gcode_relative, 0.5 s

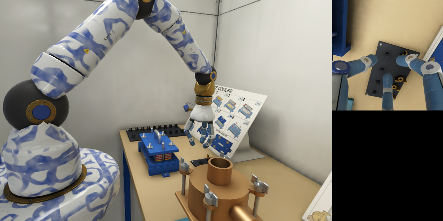R 552 8 938, -1 0 -100, 87 -49 -1, 36, tips 0 -28 147, 22 13 147, -21 12 147. Base. Camera 53 -462 1232, 56 79 -25, 82 -57 2

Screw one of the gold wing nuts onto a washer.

G91 G1 X36.0 Y-14.9 Z-34.3 A-0.1 B0.3 C8.9 S19.3
M100 (thumb) 0.0 4.9 -0.6
M100 (index) -0.6 -0.9 -0.3
M100 (middle) -0.3 0.0 0.7
